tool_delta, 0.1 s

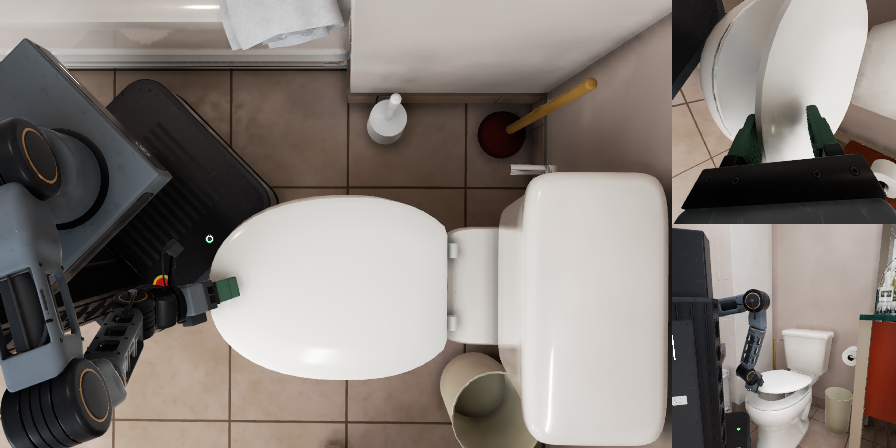R -242 1219 -129, 66 73 17, 71 -68 16, 53. Camera 1730, -2 100 0, 100 2 0

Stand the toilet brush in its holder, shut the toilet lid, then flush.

R500479516499501500499
